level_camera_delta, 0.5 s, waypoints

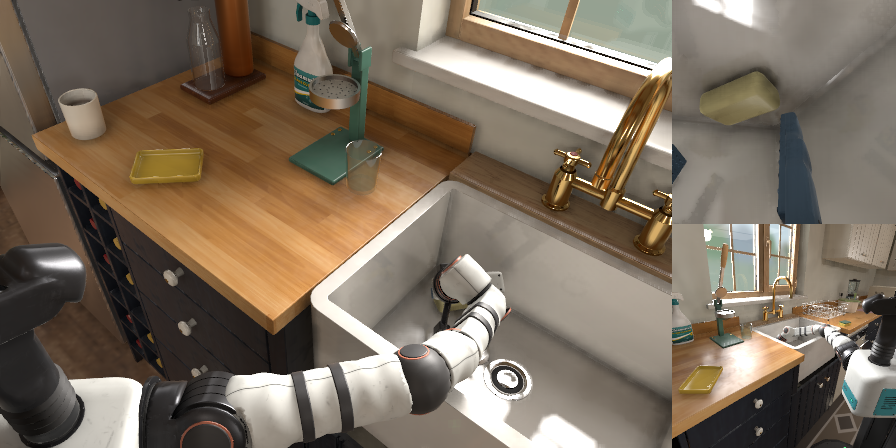R 230 855 731, -2 83 55, -100 3 -7, 92. Camera 1618, 1 67 74, 100 -2 0

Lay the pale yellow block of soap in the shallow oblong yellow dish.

R499541511496494503500
